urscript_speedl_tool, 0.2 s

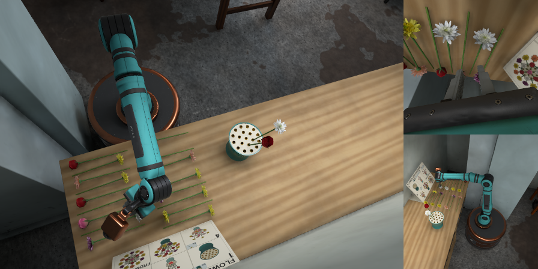R -161 1053 101, -48 85 -21, 64 18 -75, 28. Base. Camera 1968, 10 92 37, 99 -11 0

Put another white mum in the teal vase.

speedl(in_tool([-0.071, 0.038, 0.127, 0.00, 0.22, 0.96]), a=5)
rq_move(190)
set_base([0.000, 0.000, 0.00])
